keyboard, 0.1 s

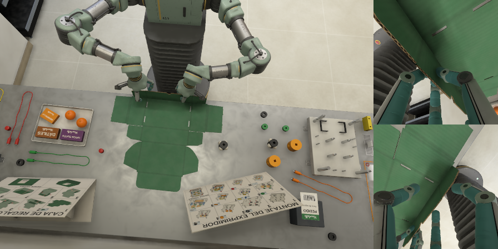R -200 1033 493, 0 100 -1, 9 1 100, 67, tips 0 -42 146, 36 21 147, -36 21 147. L 0 1090 498, -21 98 1, -10 -1 -100, 0, tips 0 8 146, 6 -4 144, -5 -4 146. Base. Camera 1149, 2 95 30, 100 -2 0

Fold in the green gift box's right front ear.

R> a8 f1 w22 L> z17
